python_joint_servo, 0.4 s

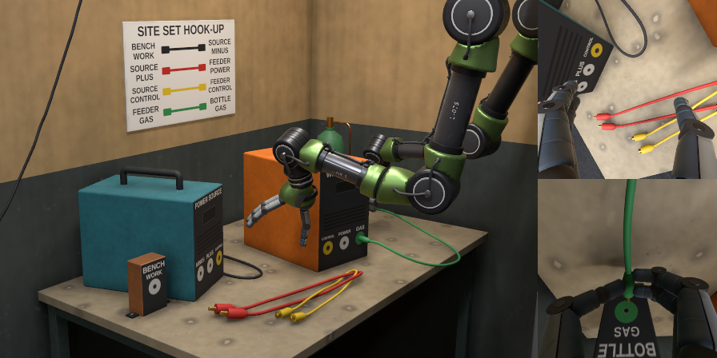R joints 8 19 65 -40 -70 -88, 617 -355 59, 19 1 -98, -6 100 0, 7, tips 0 -10 127, 12 14 131, -12 13 131. L joints 12 4 103 20 -113 33, 537 282 163, 46 11 -88, -64 -65 -41, 126, tips 0 75 145, 12 -74 147, -12 -74 147. Torso joints 754. Base. Camera -479 1659 712, 59 -77 -24, -80 -60 0
right.servo_j([0.135, 0.327, 1.137, -0.697, -1.216, -1.527])
right.gripper.move(0.007)
right.move_thumb(0.000, -0.010, 0.127)
right.move_index(0.012, 0.014, 0.131)
right.move_middle(-0.012, 0.013, 0.131)
left.servo_j([0.208, 0.077, 1.790, 0.354, -1.971, 0.569])
left.gripper.move(0.126)
left.move_thumb(0.000, 0.075, 0.145)
left.move_index(0.012, -0.074, 0.147)
left.move_middle(-0.012, -0.074, 0.147)
torso.move(0.754)
base.move(0.000, 0.000, 0.000)

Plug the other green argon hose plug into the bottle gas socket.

right.servo_j([0.135, 0.385, 1.049, -0.709, -1.201, -1.496])
right.gripper.move(0.000)
right.move_thumb(0.000, 0.001, 0.121)
right.move_index(0.012, 0.003, 0.125)
right.move_middle(-0.012, 0.001, 0.124)
left.servo_j([0.208, 0.076, 1.791, 0.354, -1.972, 0.569])
